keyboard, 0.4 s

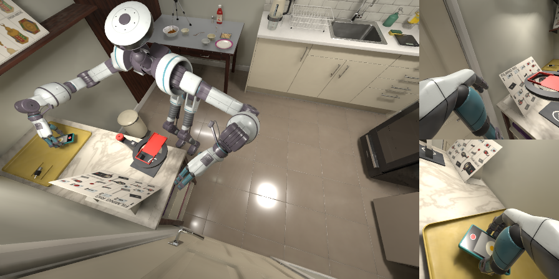R -1061 885 523, -2 100 1, 32 1 -95, 67, tips 21 15 153, 34 102 155, 9 102 154. L -100 635 201, -43 90 -3, 59 30 75, 119, tips 22 14 152, 30 -129 153, 6 -130 155. Base. Camera 1826, -2 87 50, 100 3 0

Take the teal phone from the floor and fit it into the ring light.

R> d27 r51 s6 k6 q4 j5 x15 L> x1
